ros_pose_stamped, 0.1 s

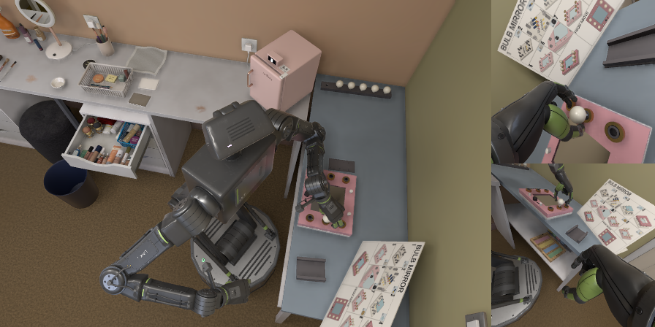R 236 -244 119, -18 20 -96, 65 76 3, 26, tips 15 18 124, 15 75 126, 6 43 74, -10 40 66, -21 39 59. L 360 193 90, 0 21 -98, -98 17 3, 49, tips 15 -15 124, 24 -79 125, 6 -78 126, -10 -41 64, -22 -39 57. Base. Camera 406 -414 1441, -31 38 -87, 78 62 0
right_pose: {position: {x: 0.2364, y: -0.2442, z: 0.1189}, orientation: {x: -0.343, y: -0.929, z: -0.063, w: 0.121}}
right_gripper: {position: 0.0264}
right_thumb: {thumb_x: 0.0148, thumb_y: 0.0179, thumb_z: 0.1243}
right_index: {index_x: 0.0150, index_y: 0.0754, index_z: 0.1257}
right_middle: {middle_x: 0.0064, middle_y: 0.0433, middle_z: 0.0740}
right_ring: {ring_x: -0.0099, ring_y: 0.0397, ring_z: 0.0657}
right_little: {little_x: -0.0210, little_y: 0.0392, little_z: 0.0594}
left_pose: {position: {x: 0.3600, y: 0.1927, z: 0.0896}, orientation: {x: -0.639, y: 0.762, z: 0.079, w: 0.069}}
left_gripper: {position: 0.0486}
left_thumb: {thumb_x: 0.0151, thumb_y: -0.0148, thumb_z: 0.1241}
left_index: {index_x: 0.0240, index_y: -0.0786, index_z: 0.1252}
left_middle: {middle_x: 0.0062, middle_y: -0.0783, middle_z: 0.1255}
left_ring: {ring_x: -0.0101, ring_y: -0.0410, ring_z: 0.0643}
left_little: {little_x: -0.0218, little_y: -0.0394, little_z: 0.0574}
base: {forward: 0.0000, left: 0.0000, turn_left: 0.000}

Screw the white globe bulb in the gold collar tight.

right_pose: {position: {x: 0.2365, y: -0.2442, z: 0.1188}, orientation: {x: -0.343, y: -0.929, z: -0.063, w: 0.120}}
right_gripper: {position: 0.0262}
right_thumb: {thumb_x: 0.0148, thumb_y: 0.0175, thumb_z: 0.1243}
right_index: {index_x: 0.0150, index_y: 0.0751, index_z: 0.1257}
right_middle: {middle_x: 0.0064, middle_y: 0.0434, middle_z: 0.0742}
right_ring: {ring_x: -0.0099, ring_y: 0.0398, ring_z: 0.0658}
right_little: {little_x: -0.0216, little_y: 0.0392, little_z: 0.0590}
left_pose: {position: {x: 0.3616, y: 0.1940, z: 0.0890}, orientation: {x: -0.692, y: 0.715, z: 0.099, w: -0.006}}
left_thumb: {thumb_x: 0.0149, thumb_y: -0.0153, thumb_z: 0.1241}
left_index: {index_x: 0.0240, index_y: -0.0787, index_z: 0.1252}
left_middle: {middle_x: 0.0062, middle_y: -0.0784, middle_z: 0.1255}
left_ring: {ring_x: -0.0101, ring_y: -0.0411, ring_z: 0.0657}
left_little: {little_x: -0.0208, little_y: -0.0394, little_z: 0.0594}
base: {forward: -0.0001, left: 0.0000, turn_left: 0.000}
